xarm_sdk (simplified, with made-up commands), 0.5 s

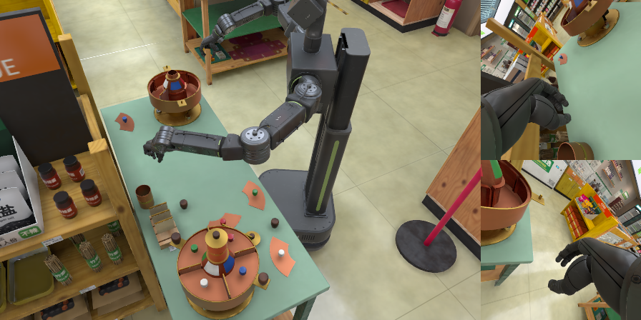R 511 -360 173, 0 -1 -100, 98 -20 0, 34, tips 12 16 104, 20 62 105, 5 63 106, -8 34 56, -18 32 50. L 611 363 168, 11 6 -99, -67 74 -3, 12, tips 13 -27 104, 20 -51 106, 6 -52 105, -8 -34 55, -18 -33 50. Base. Camera 246 1269 1170, 4 -68 -74, -100 -7 1
right.set_servo_cartesian([510.7, -360.4, 173.1, -180.0, 0.4, 78.3])
right.set_gripper_position(354)
right.move_thumb(12.0, 16.1, 104.2)
right.move_index(20.1, 62.0, 105.4)
right.move_middle(5.1, 62.5, 105.5)
right.move_ring(-8.2, 34.1, 55.7)
right.move_little(-17.6, 32.3, 49.8)
left.set_servo_cartesian([610.6, 362.9, 167.8, -178.5, 7.2, -138.0])
left.set_gripper_position(127)
left.move_thumb(12.8, -26.9, 104.2)
left.move_index(20.4, -51.1, 105.6)
left.move_middle(5.5, -51.9, 105.3)
left.move_ring(-8.5, -33.9, 55.5)
left.move_little(-18.1, -32.5, 50.2)
base.move(0.0, 0.0, 0.0)

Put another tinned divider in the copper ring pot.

right.set_servo_cartesian([510.8, -360.2, 173.1, -180.0, 0.4, 78.2])
right.move_thumb(11.9, 16.2, 104.2)
right.move_index(20.0, 61.9, 105.6)
right.move_little(-17.6, 32.9, 49.3)
left.set_servo_cartesian([589.8, 495.7, 136.8, -179.8, 16.0, -148.0])
left.move_thumb(12.9, -27.3, 104.9)
left.move_index(20.3, -51.2, 105.6)
left.move_ring(-8.5, -33.9, 55.6)
left.move_little(-17.3, -32.6, 49.5)
